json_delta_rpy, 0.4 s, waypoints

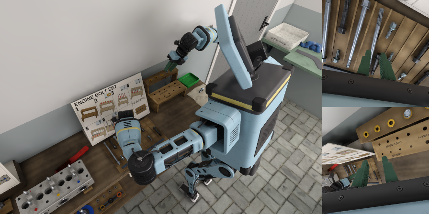R 470 49 306, 31 32 -90, -20 -90 -39, 30. L 387 442 55, 0 -1 -100, 6 -100 1, 20. Base. Camera -86 753 1002, 42 -50 -76, -71 -70 7

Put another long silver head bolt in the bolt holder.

{"right": {"position": {"x": -57.9, "y": 61.7, "z": 58.9}, "rotation": {"roll": 16.8, "pitch": -3.6, "yaw": -5.6}}, "left": {"position": {"x": 0.0, "y": 0.1, "z": -0.3}}, "base": {"forward": 0.0, "left": 0.2, "turn_left": 0.0}}
